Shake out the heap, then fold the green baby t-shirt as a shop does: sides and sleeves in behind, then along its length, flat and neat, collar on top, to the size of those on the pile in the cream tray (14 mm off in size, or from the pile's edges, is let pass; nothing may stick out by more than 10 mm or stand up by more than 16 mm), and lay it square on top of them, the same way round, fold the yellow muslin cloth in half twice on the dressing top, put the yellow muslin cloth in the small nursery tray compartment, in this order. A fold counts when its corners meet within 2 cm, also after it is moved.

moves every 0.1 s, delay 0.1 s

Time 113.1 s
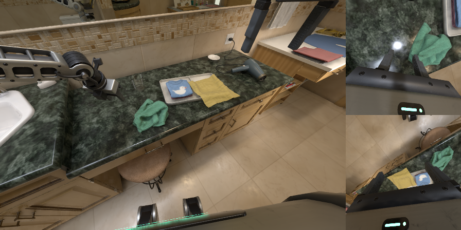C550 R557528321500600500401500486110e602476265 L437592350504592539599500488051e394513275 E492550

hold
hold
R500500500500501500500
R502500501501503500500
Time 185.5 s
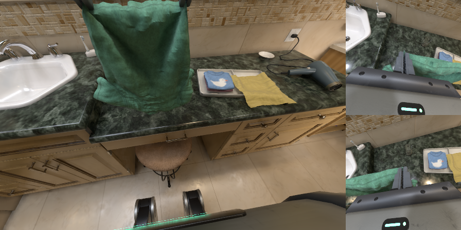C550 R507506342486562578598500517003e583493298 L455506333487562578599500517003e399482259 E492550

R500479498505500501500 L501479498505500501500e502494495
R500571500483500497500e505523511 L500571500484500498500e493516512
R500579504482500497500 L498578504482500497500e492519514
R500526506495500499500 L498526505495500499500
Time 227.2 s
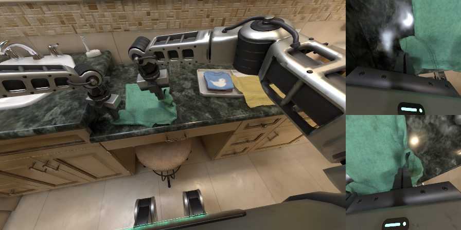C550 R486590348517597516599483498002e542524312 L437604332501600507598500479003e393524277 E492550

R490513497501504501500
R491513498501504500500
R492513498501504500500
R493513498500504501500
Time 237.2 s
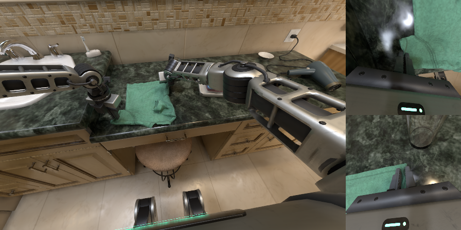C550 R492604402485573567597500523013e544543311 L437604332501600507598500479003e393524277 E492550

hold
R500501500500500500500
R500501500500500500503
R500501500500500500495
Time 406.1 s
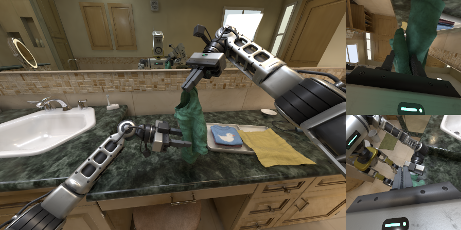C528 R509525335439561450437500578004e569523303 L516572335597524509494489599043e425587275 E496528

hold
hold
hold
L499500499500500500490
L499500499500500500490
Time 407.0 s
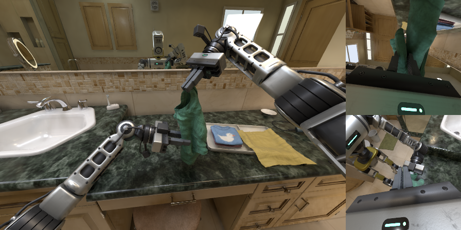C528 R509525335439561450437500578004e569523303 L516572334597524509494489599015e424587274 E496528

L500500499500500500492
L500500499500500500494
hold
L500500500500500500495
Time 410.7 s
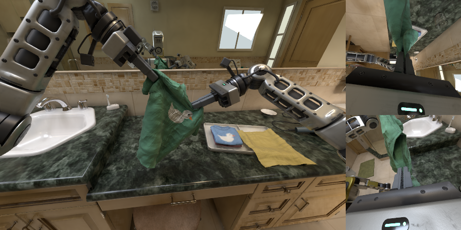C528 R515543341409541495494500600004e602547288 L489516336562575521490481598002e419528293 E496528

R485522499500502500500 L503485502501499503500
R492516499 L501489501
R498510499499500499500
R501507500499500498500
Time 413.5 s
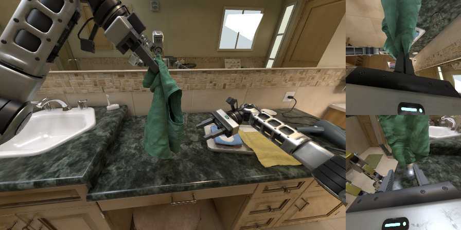C528 R527570343408528473467481593051e597562288 L490511337560577522490480597002e421524293 E496528

hold
hold
hold
hold
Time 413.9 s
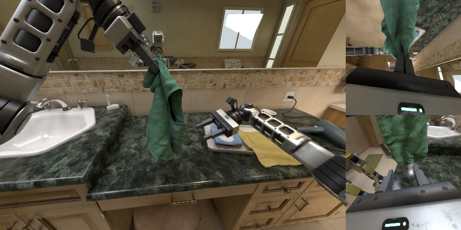C528 R527570343408528473467481593051e597562288 L490512337560577522490480597002e422524293 E496528

hold
hold
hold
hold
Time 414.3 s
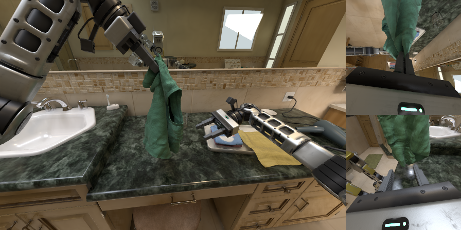C528 R527570343408528473467481593051e597562288 L490512337560577522490480597002e422524293 E496528

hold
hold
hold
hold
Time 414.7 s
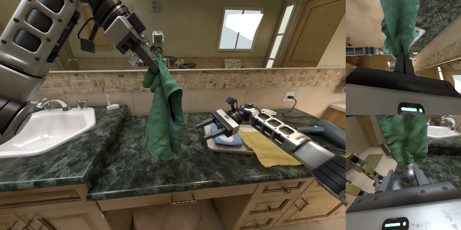C528 R527570343408528473467481593051e597562288 L490512337560577522490480597002e422524293 E496528

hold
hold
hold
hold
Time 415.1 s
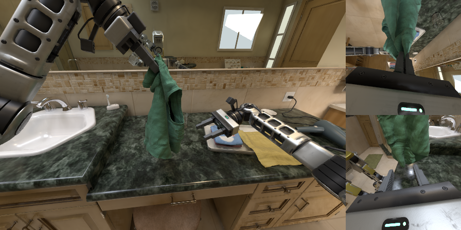C528 R527570343408528473467481593051e597562288 L490512337560577522490480597002e422524293 E496528

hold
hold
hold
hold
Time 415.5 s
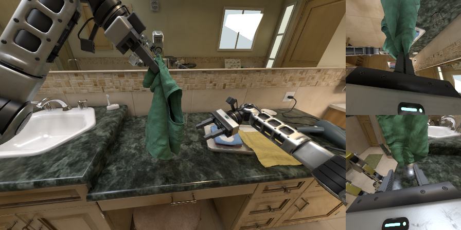C528 R527570343408528473467481593051e597562288 L490512337560577522490480597002e422524293 E496528

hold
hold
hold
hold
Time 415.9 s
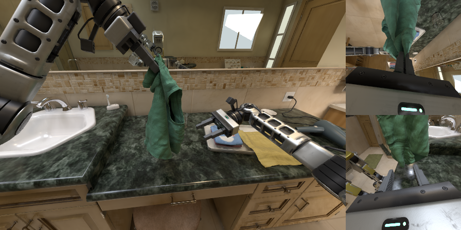C528 R527570343408528473467481593051e597562288 L490512337560577522490480597002e421524293 E496528

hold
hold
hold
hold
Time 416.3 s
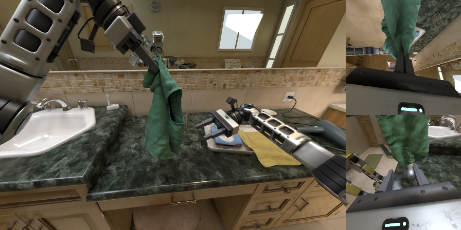C528 R527570343408528473467481593051e597562288 L490512337560577522490480597002e421524293 E496528

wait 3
R499500498499504499500 L500500503
R499500497498508498497 L499500505
R500501495497511498500 L499500506
R499501494497512499500 L499500506
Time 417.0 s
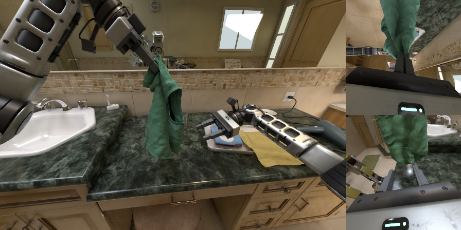C528 R527570341406529481476484596048e602563284 L490512338560577522490480597002e422523293 E496528

R498501494496514500500 L499500507
R499500494496515501500e523498477 L499499508501500500500
R499500494495515503500 L498499509
R498500493495516504500 L498500509
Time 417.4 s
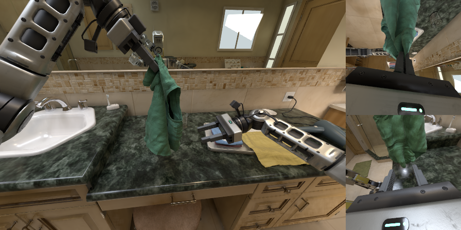C528 R526570339404527500497490599048e611562274 L489511342560577522490479597002e423522293 E496528

R498499493495516505500 L498500509
R498498494496515505497 L498500508
R498499496496514506497 L498500508
R497499497497514507500 L498500508
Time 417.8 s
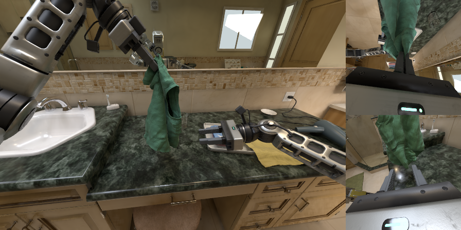C528 R525570336404521520520497598045e617562265 L488511345560577523490479597002e424521293 E496528

R495499498497514506500 L499500508
R492500498498514503500 L499500508
R488501499498516501500 L499500508
R485500500499516500500 L498499508
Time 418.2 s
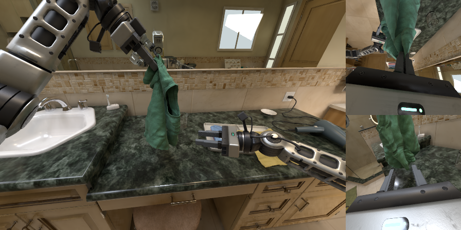C528 R522570335410517540541503591045e620560260 L488512349560577522490479597002e426520293 E496528

R485498499500512500500e502470513 L498499506
R488498499501507500500e500467516 L499500503
R495500500500506500500e501464513 L500501502
R496500499500505501500e499467512 L500501502
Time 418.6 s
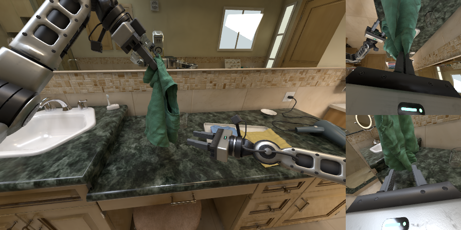C528 R517570335416516552553502585045e621546266 L487511351560577523490479597002e427519293 E496528

R495499499500505501500e496471513 L499500503
R494500499500505500500e493474514 Le501499500
R495502501500507499497e490473516 L500500503e500500499
R491501501501511499500e484476521 L499499505e505499501
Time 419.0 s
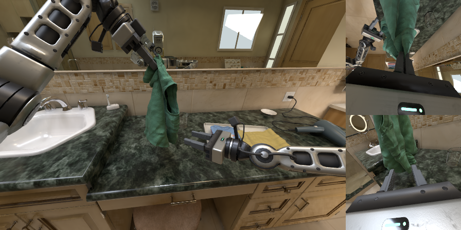C528 R514570335421515559560502580042e618535272 L487512352560576523490479597002e428519293 E496528

R488501500502514499500e481487524 L499500506
R489503499502513499500e482496522 L499500505
R492501499501510500500e485500517 L500499504
R496500500
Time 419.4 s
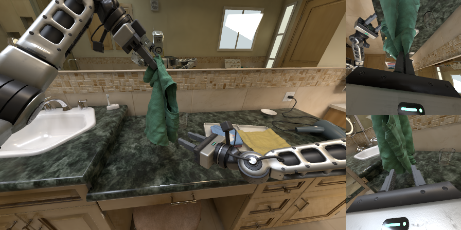C528 R510570335433514573574500568042e611531281 L487511354560577522490479597002e430518294 E496528

hold
hold
hold
L499500500
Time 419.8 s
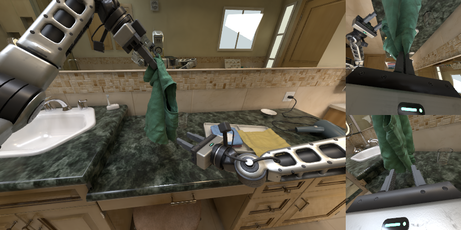C528 R510570335434514573574500567042e610531281 L487511354560577523490479597002e430518294 E496528

hold
hold
hold
hold
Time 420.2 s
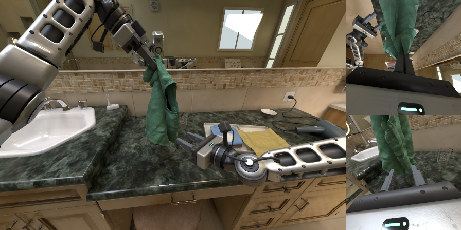C528 R510570335434514573574500567042e610531281 L487511354560577523490479597002e430518294 E496528

hold
hold
hold
hold
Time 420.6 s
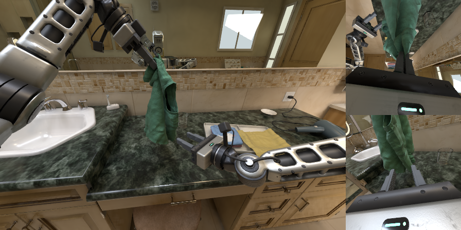C528 R510570335434514573574500567042e610531281 L487511354560577523490479597002e430518294 E496528

hold
hold
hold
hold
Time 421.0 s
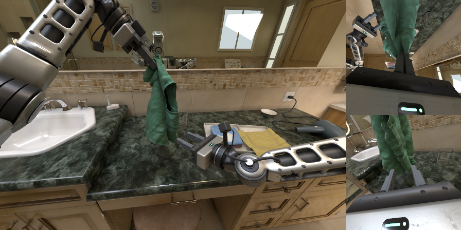C528 R510570335434514573574500567042e610531281 L487511354560577523490479597002e430518294 E496528

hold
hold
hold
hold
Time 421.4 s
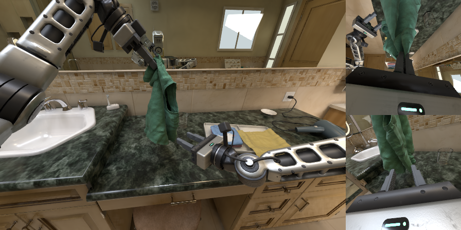C528 R510570335434514573574500567042e610531281 L487511354560577523490479597002e430518294 E496528

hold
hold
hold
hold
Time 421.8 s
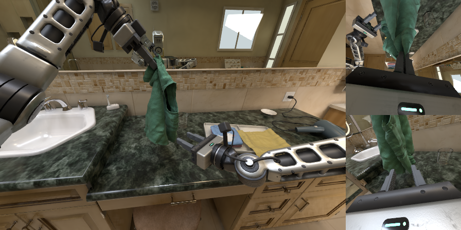C528 R510570335434514573574500567042e610531281 L487511354560577523490479597002e430518294 E496528

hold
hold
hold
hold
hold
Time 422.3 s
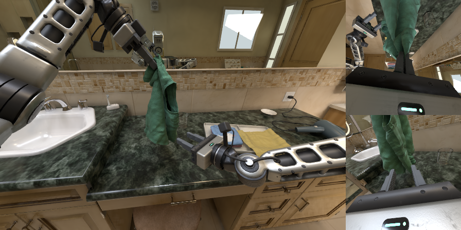C528 R510570335434514573574500567042e610531281 L487511354560577523490479597002e430518294 E496528

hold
R496501503
R493501507
R491501511
R491502513
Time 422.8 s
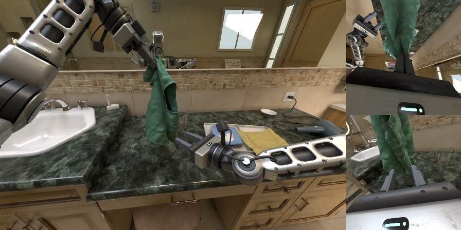C528 R508570337434514573574500567042e608531284 L487511354560577523490479597002e430518294 E496528

R489502513
R489502513
R489502513
R490502513500500500497
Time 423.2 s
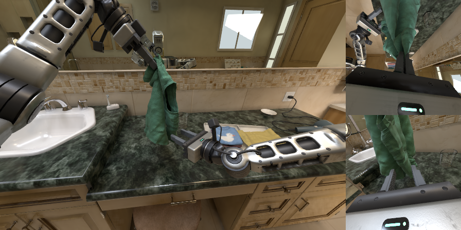C528 R503571342434514573574500567042e603531289 L487511354560577523490479597002e430518294 E496528

R491502510
R493501508
hold
hold
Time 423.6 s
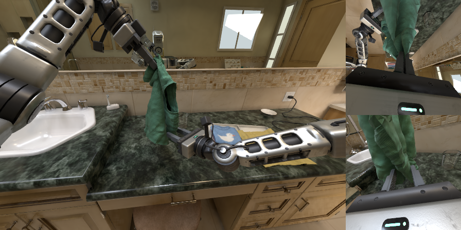C528 R500571347434514573574500567039e599532291 L487511354560577523490479597002e430518294 E496528

hold
hold
hold
R500500500500500500492
hold
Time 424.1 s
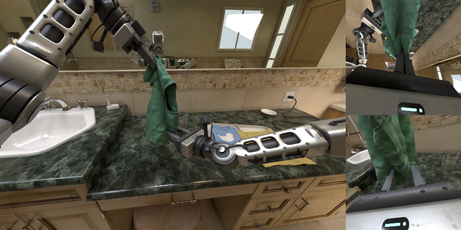C528 R500571346434514573574500567032e599532291 L487511354560577523490479597002e430518294 E496528

hold
hold
R501500501500500500490
R501500501500500500490
R501500500500500500495
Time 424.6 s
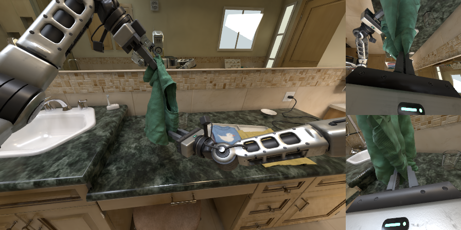C528 R500571347434514573574500567021e600532291 L487511354560577523490479597002e430518294 E496528

hold
hold
hold
R500500500500500500492
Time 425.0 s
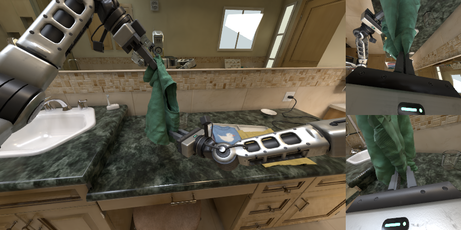C528 R500571347434514573574500567016e600532291 L487511354560577523490479597002e430518294 E496528

hold
R500500500500500500497
hold
R500500500500500500505
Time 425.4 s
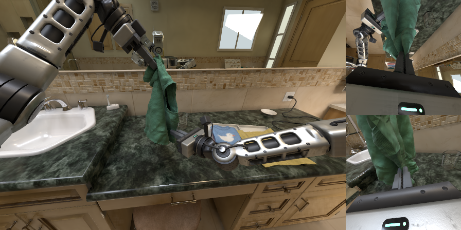C528 R500571347434514573574500567003e600532291 L487511354560577523490479597002e430518294 E496528

hold
R500500500500500500495
hold
hold
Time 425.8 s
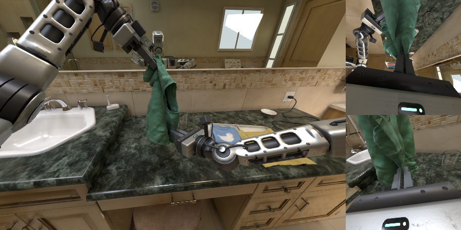C528 R500571347434514573574500567003e600532291 L487511354560577523490479597002e430518294 E496528

hold
hold
hold
hold
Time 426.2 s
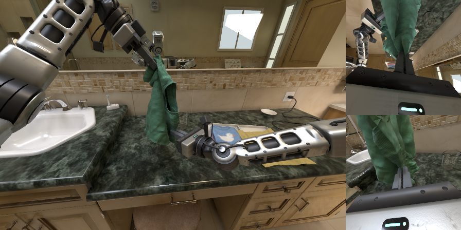C528 R500571347434514573574500567003e600532291 L487511354560577523490479597002e430518294 E496528

hold
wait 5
R502499501501499497500 L499500500
R503498502501497493500 L497501501500500501500
R503497503502495490500 L495502501500500502500
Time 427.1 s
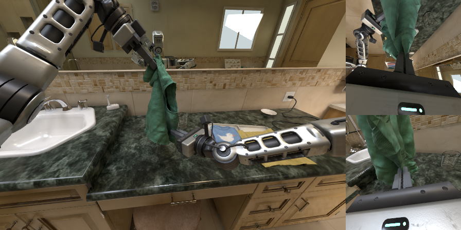C528 R501571347433517572573496569003e600530290 L486512354560577523490479597002e430518294 E496528

R504497503502494489500 L495502501501500502500
R504497503502493488500 L495502501501500502500
R504498504502493487500 L495502501501500502500
R504498504503491486500 L494502501501500503500
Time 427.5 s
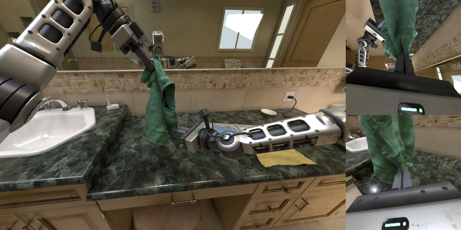C528 R502570349430527566564482575003e600521289 L484512355558578523491478597002e429518293 E496528

R505497503503490486500 L494502501
R506496503503489486500 L494502502500500502500
R505496503504488486500 L493503502501501503500
R506496504504488486500 L493503501501501503500
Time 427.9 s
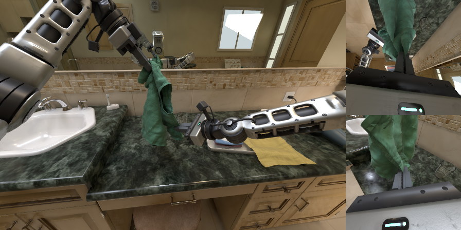C528 R505568350427538556546466582003e599513286 L481513355555580524492477597002e428517293 E496528

R506496504504487487500 L493503502501500503500
R505495504504486488500 L492503502501500503500
R506495504504486489500 L492503502501500503500
R506494504504486490500 L492503502501500503500
